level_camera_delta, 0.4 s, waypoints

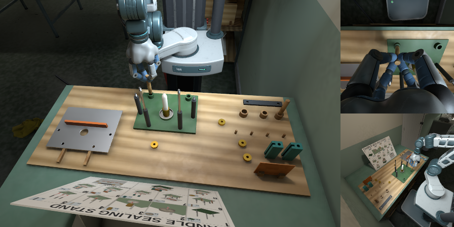R -118 509 587, 0 100 0, 61 0 -79, 9, tips 0 -15 157, 15 0 157, 0 14 157, -13 0 157. Base. Camera 1500, -4 78 62, 100 6 0

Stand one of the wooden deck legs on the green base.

R499510500500500500491t500511494i484500491m500483490r517500490 B500500500
